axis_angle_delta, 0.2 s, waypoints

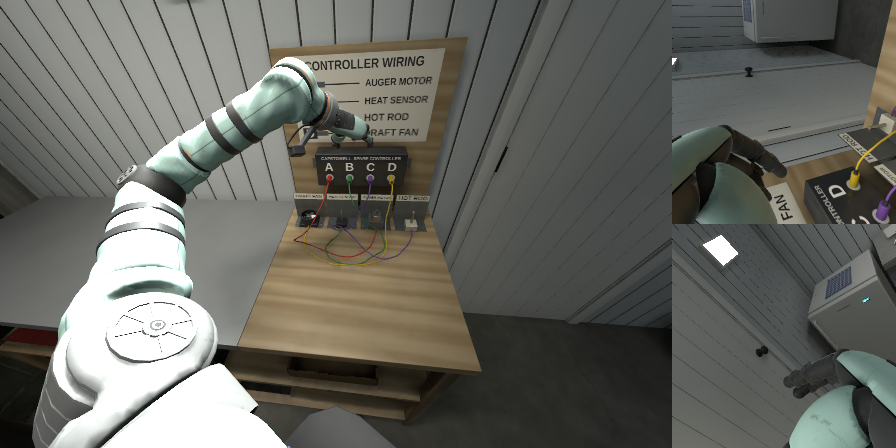R 422 -335 465, 82 56 -12, 52 -82 -25, 81, tips 13 -10 103, 18 89 104, 3 90 105. L 544 325 355, 62 36 -70, -50 87 0, 41, tips 13 -3 104, 13 -75 105, 5 -36 62. Base. Head 36 37. Camera 108 51 558, 60 47 -65, 58 -81 -5

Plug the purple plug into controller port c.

done
